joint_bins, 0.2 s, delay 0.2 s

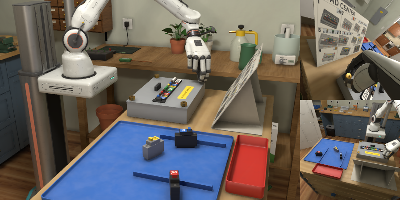R joints -28 30 98 -63 70 93, 637 159 96, -1 0 -100, 51 -86 -1, 17, tips 22 46 176, 33 85 178, 9 85 177, -14 58 82, -30 58 74. Torso joints 578. Base. Camera 953 -1416 599, -32 88 -36, 94 34 -2

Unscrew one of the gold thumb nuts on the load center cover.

136 118 143 129 88 107 4 128 123 129 128 130 128 128 129 128 128 127 128 128 129 127 128 128 128 128
